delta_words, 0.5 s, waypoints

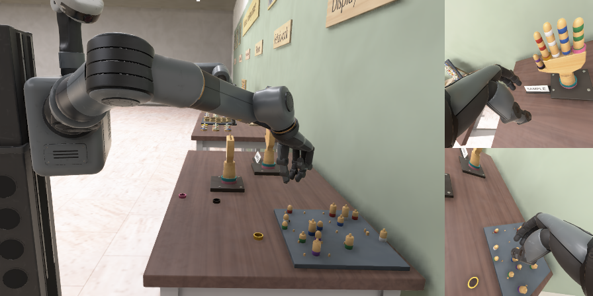R 183 257 791, 0 100 2, 76 -1 65, 16, tips 17 31 123, 25 64 124, 6 64 124, -13 41 66. L 89 212 1434, 0 100 -1, -81 0 -59, 65, tips 17 -6 123, 27 -87 124, 6 -87 125, -16 -88 121. Base. Camera 1156, 1 23 97, 100 -3 0

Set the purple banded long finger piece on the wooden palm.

R right 47 down 82 near 130 ccw 13 tipright 1 open 6t500496501i500503501m500502500r500500501 L right 0 close 1t500500500i500500500m500500500r500500500 B500500500
